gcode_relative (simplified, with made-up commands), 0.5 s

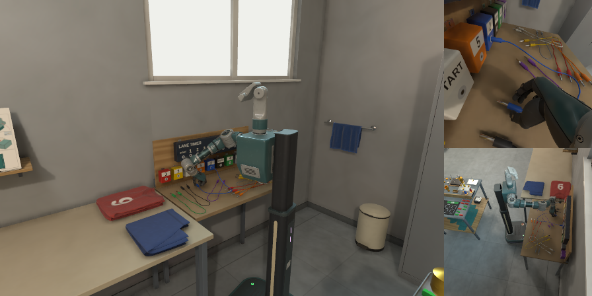R 597 -120 818, 37 -14 -92, -52 -85 -8, 22, tips 15 28 124, 24 65 125, 7 66 124, -10 40 66, -21 39 60. Base. Camera -601 1145 1556, 59 -76 -26, -79 -61 0

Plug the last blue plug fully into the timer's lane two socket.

G91 G1 X-2.3 Y-0.4 Z-0.5 A0.0 B0.0 C0.0 S13.7
M100 (thumb) 0.2 3.5 0.0
M100 (index) 0.1 -3.9 0.1
M100 (middle) -0.8 -2.4 0.7
